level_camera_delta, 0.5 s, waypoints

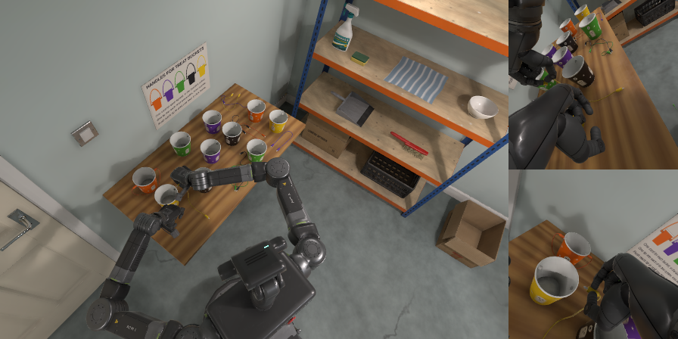R -262 1169 620, -14 99 10, -78 -17 60, 0, tips 18 36 106, 19 54 108, 6 45 63, -10 43 56, -22 41 51. L -253 1206 454, 5 100 -2, -42 0 -91, 11, tips 17 -28 106, 18 -66 108, 6 -44 74, -10 -40 66, -21 -39 60. Base. Camera 2143, 6 85 52, 100 -7 0

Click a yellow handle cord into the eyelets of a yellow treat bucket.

R503501504500488501500t502512495i503485489m500500501r500500500l500500500 L500500500500500500500t500500500i500500500m500500499r500500500l500500500 B500500500
